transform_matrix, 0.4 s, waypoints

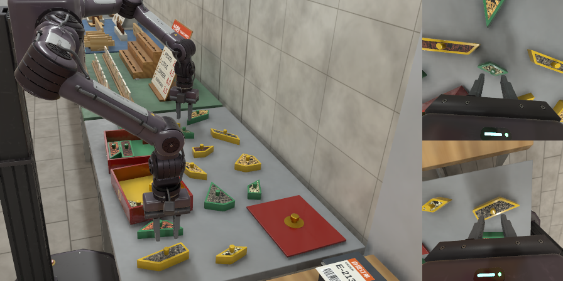R 271 -526 89, 0 1 -100, -100 8 0, 36. L 526 191 91, 0 0 -100, 81 -58 0, 36. Base. Camera 62 -1381 795, 31 84 -44, 94 -33 4
right matrix: -0.077 -0.997 0.000 0.271 -0.997 0.077 0.006 -0.526 -0.006 0.000 -1.000 0.089; gripper: 0.036
left matrix: 0.581 0.814 0.001 0.526 0.814 -0.581 0.004 0.191 0.004 -0.002 -1.000 0.091; gripper: 0.036
base: 0.000 0.000 0.000

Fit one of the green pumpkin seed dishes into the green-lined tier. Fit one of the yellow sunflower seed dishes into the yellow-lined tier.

right matrix: -0.078 -0.997 0.003 0.270 -0.997 0.078 -0.004 -0.526 0.004 -0.003 -1.000 0.041
left matrix: 0.580 0.814 -0.004 0.526 0.814 -0.580 -0.003 0.190 -0.004 -0.001 -1.000 0.042
